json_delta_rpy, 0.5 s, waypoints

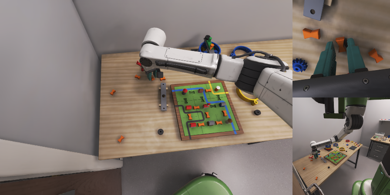R 835 -66 27, 0 0 -100, 5 100 0, 24. Base. Head -30 65. Camera 495 165 646, 37 -21 -91, -50 -87 0

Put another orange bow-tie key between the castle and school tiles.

{"arm": {"position": {"x": 0.6, "y": 0.0, "z": -7.6}, "rotation": {"roll": -0.1, "pitch": -0.2, "yaw": 0.2}, "grip": 0.10}, "base": {"forward": 0.1, "left": 0.1, "turn_left": 0.0}, "head": {"pan": -0.1, "tilt": -0.1}}
